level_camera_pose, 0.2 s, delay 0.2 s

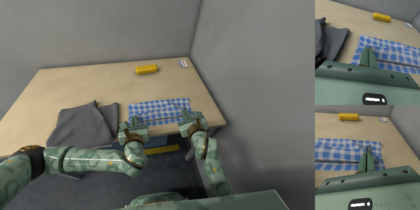R 131 475 327, -14 35 93, 93 -27 24, 2. L -105 472 288, -15 34 93, 99 1 15, 2. Base. Head -6 52. Camera 1318, 0 78 62, 100 0 0
R533619332486535593593473524002 L474618322485534593599501515002 B500500500 E500500

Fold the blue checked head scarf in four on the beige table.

R533611337486528595590464524000 L472610327484528595599501516000
